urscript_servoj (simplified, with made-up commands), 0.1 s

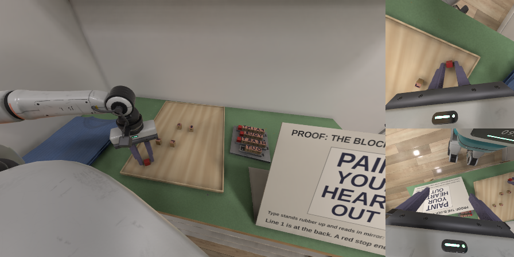R joints 155 31 -114 94 -36 101 -123, 343 -146 378, 0 0 -100, 0 100 0, 128. L joints 82 93 -88 137 -94 85 -82, 283 360 31, 0 0 -100, -82 58 0, 31. Torso joints 289. Base. Head 34 43. Camera 139 46 464, 61 41 -68, 56 -83 0
right: servoj([2.7074, 0.5329, -1.9872, 1.6374, -0.6224, 1.7706, -2.1511])
right: rq_move(0)
left: servoj([1.4397, 1.6281, -1.5443, 2.3869, -1.6451, 1.4918, -1.4260])
left: rq_move(194)
set_torso([0.289])
set_base([0.000, 0.000, 0.0000])
set_head([0.5907, 0.7426])

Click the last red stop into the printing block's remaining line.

left: servoj([1.4401, 1.6300, -1.5437, 2.3877, -1.6456, 1.4909, -1.4264])
left: rq_move(255)
set_base([0.000, 0.000, -0.0005])
set_head([0.5879, 0.7420])
